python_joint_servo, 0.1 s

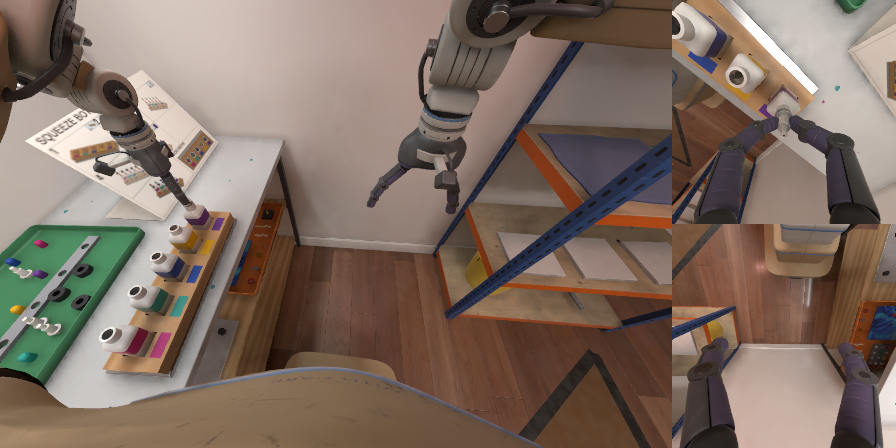R joints 121 5 -102 84 -84 31 78, 397 -100 1067, 0 0 -100, 0 100 0, 126, tips 0 -74 146, 0 74 147. L joints 122 -5 129 87 56 32 57, 437 420 990, 1 0 -100, 67 75 1, 8, tips 0 13 146, 0 -12 146. Torso joints 515. Base. Camera 96 9 1377, 61 7 -79, 11 -99 0
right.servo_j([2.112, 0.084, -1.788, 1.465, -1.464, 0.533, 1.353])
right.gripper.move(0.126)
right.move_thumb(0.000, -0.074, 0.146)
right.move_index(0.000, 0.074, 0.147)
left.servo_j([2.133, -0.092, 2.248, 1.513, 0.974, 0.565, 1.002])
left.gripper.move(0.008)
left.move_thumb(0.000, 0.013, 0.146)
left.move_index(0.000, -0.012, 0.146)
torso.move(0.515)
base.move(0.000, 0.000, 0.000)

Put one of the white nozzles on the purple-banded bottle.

right.servo_j([2.112, 0.084, -1.788, 1.466, -1.464, 0.533, 1.354])
left.servo_j([2.117, -0.088, 2.250, 1.524, 0.969, 0.533, 0.990])
left.gripper.move(0.000)
left.move_thumb(0.000, 0.001, 0.141)
left.move_index(0.000, 0.004, 0.139)
